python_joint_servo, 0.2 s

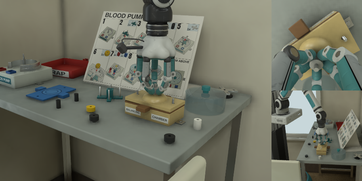R joints 19 36 105 0 38 -35, 558 -167 83, 0 0 -100, 96 28 0, 17, tips 0 -16 146, 15 -5 146, 10 13 146, -10 14 146, -16 -5 147. Torso joints 737. Base. Camera 2 -778 337, 59 75 -30, 79 -62 2
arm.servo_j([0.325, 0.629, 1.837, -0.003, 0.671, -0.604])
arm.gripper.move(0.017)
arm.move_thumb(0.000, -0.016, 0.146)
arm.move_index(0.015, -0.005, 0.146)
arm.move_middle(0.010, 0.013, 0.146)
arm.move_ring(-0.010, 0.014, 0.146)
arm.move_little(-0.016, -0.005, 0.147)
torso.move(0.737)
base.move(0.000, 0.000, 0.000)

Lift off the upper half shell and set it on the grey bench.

arm.servo_j([0.324, 0.591, 1.841, -0.003, 0.704, -0.603])
arm.gripper.move(0.002)
arm.move_thumb(0.000, 0.001, 0.136)
arm.move_index(-0.007, 0.003, 0.132)
arm.move_middle(-0.004, -0.005, 0.132)
arm.move_ring(0.004, -0.005, 0.131)
arm.move_little(0.008, 0.002, 0.131)
